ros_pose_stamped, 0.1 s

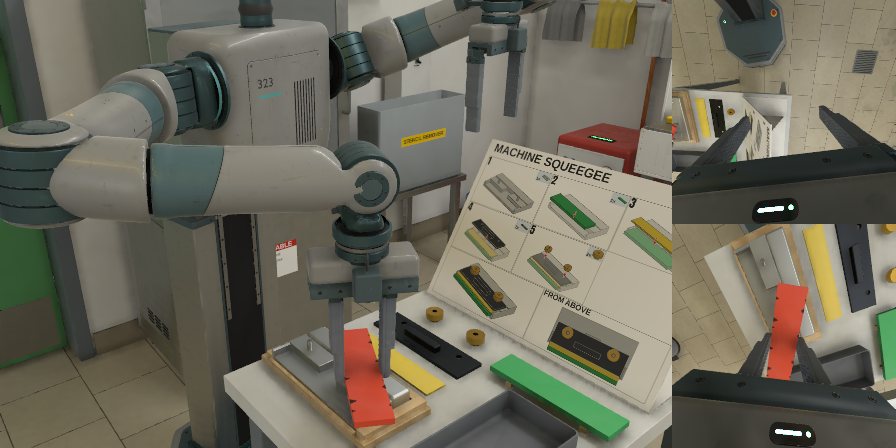R 570 -314 87, -1 1 -100, 65 76 -1, 47. L 453 204 296, 0 0 -100, 0 100 0, 128. Base. Camera 1005 -836 579, -62 68 -39, 75 67 -2
right_pose: {position: {x: 0.5699, y: -0.3139, z: 0.0874}, orientation: {x: -0.349, y: -0.937, z: 0.000, w: 0.008}}
right_gripper: {position: 0.0471}
left_pose: {position: {x: 0.4526, y: 0.2041, z: 0.2957}, orientation: {x: 0.001, y: -1.000, z: 0.000, w: 0.001}}
left_gripper: {position: 0.1280}
base: {forward: 0.0000, left: 0.0000, turn_left: 0.000}

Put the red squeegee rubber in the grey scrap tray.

right_pose: {position: {x: 0.6361, y: -0.3058, z: 0.0882}, orientation: {x: -0.540, y: -0.842, z: 0.001, w: 0.003}}
right_gripper: {position: 0.0371}
left_pose: {position: {x: 0.4519, y: 0.2040, z: 0.2958}, orientation: {x: 0.001, y: -1.000, z: 0.000, w: 0.001}}
base: {forward: 0.0001, left: 0.0000, turn_left: 0.000}
